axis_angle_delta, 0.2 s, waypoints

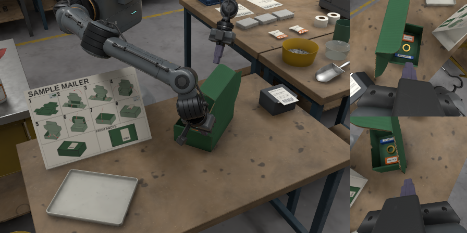R 633 -286 189, -5 54 -84, 100 9 0, 0. L 496 62 250, 5 -55 -83, -100 -9 0, 0. Base. Camera 1081 -1153 1002, -43 66 -61, 85 53 -2

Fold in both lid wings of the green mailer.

right position: 0.0 0.0 0.0; gripper: 0.0
left position: 1.5 4.0 -1.2; rotation: 0.00 0.88 -0.48 0.3
base: 0.0 0.0 0.0
